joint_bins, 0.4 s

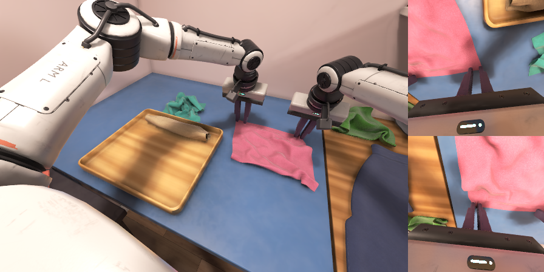R joints 96 -3 -103 43 89 -69 45, 681 -5 17, 38 2 -93, -5 100 0, 8. L joints 109 22 -124 66 104 -62 47, 660 199 17, 31 3 -95, -12 99 -1, 19. Torso joints 202. Base. Head 32 42. Camera 140 44 397, 63 39 -67, 53 -85 0

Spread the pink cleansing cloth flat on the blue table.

128 126 128 125 129 126 126 37 128 128 128 128 128 128 128 37 128 128 128 128 128 128
